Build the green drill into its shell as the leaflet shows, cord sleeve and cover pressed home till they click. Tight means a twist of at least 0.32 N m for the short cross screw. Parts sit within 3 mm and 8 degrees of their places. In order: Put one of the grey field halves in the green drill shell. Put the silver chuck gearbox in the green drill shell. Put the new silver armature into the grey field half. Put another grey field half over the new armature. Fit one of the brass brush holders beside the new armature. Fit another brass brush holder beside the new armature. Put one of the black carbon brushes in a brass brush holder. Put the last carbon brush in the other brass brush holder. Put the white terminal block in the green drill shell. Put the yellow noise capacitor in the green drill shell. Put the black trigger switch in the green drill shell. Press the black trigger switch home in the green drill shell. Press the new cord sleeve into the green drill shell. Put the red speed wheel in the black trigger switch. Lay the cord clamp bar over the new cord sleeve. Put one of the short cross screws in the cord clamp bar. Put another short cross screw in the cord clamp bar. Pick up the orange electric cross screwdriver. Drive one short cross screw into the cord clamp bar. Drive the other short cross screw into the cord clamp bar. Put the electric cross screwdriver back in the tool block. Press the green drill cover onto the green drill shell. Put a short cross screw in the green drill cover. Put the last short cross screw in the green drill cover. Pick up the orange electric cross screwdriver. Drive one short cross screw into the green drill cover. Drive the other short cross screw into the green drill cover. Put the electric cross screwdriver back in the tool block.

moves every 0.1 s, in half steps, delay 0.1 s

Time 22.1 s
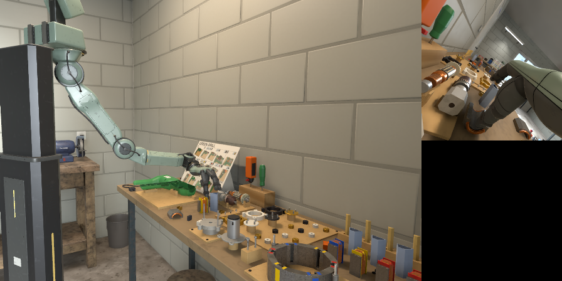C505 R502590589526582449537443427109t520491648i530616652m508621650r487548580e395539605

R489498496500530502500
R485498493500522502500
R480498490500514502500
R478500487
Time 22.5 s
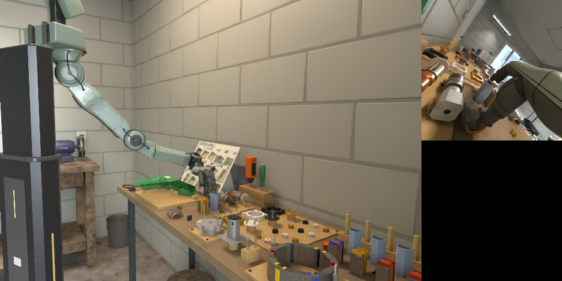C505 R499590587516582444522442421109t520491648i530616652m508621650r487548580e405530609

R480500488500502500500
R488500491
Rt498500500
hold
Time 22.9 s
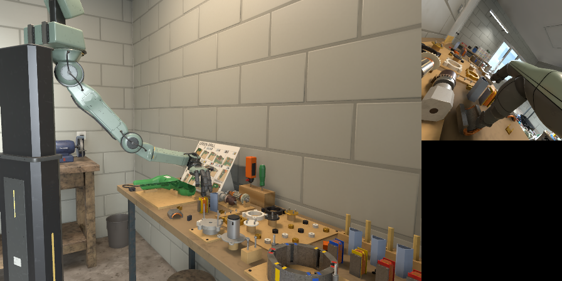C505 R494590584514582444519442421109t520491648i530616652m508621650r487548580e402534608

Rt499500500
hold
R500496500
R500486500
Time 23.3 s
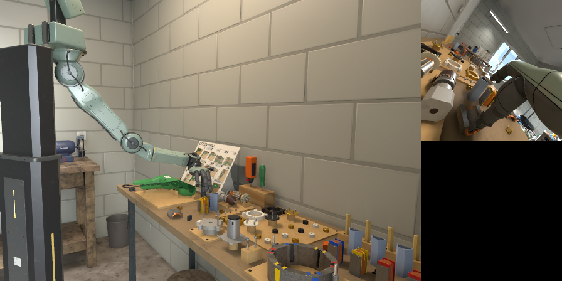C505 R495590584514582444519442421109t519490648i530616652m508621650r487548580e402533608

R500470500
R498446500
R498430500
R500440500
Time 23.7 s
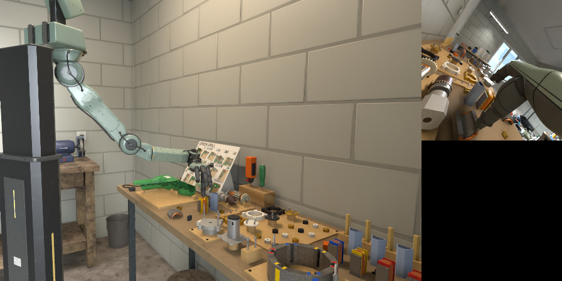C505 R495583585514582444519442421109t519490648i530616652m508621650r487548580e399536607

R500462500
R500482500
hold
hold
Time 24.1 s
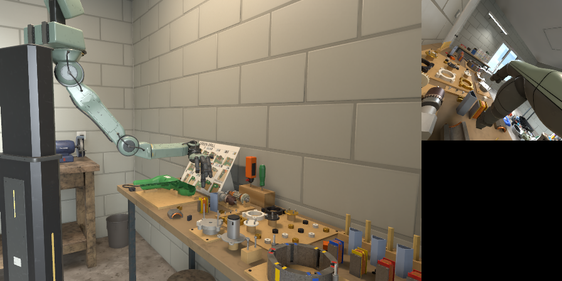C505 R495573585514582444520442421109t519490648i530616652m508621650r487548580e398537606

hold
R500498500
hold
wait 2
Rm500499500
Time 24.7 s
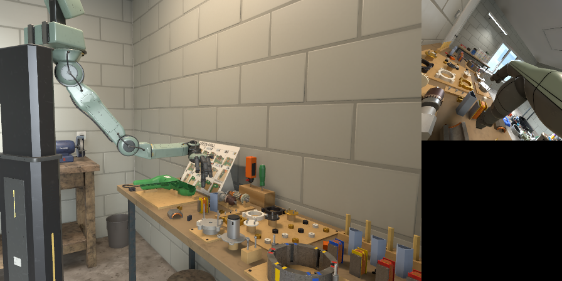C505 R495573584514582444519442421109t519490648i530616652m508621650r487548580e398537606

Rt500499500i497506498m499483499
Rt500498499i493508497m498450482
Rt500497499i492508497m499437454
Ri493507497m501455446
Rm502482461
